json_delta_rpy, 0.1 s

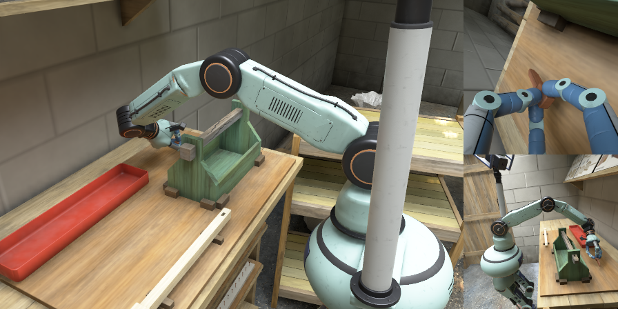R 612 -177 71, -7 -81 -58, 6 58 -81, 8, tips 0 -7 142, 14 2 145, -14 1 145. Base. Camera -56 798 676, 37 -79 -48, -89 -45 4

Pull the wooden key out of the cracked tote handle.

{"arm": {"position": {"x": 0.2, "y": 0.3, "z": -7.4}, "grip": 0.00}}
